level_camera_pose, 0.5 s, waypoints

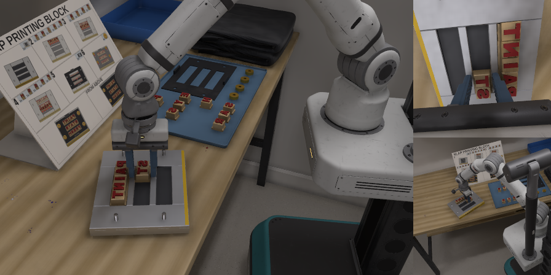R -109 613 712, 0 100 0, -100 0 -8, 35. Camera 655, 3 59 81, 100 -5 0
R473653428500600500400500492035

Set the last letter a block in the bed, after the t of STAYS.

R483647442500600499400500501038
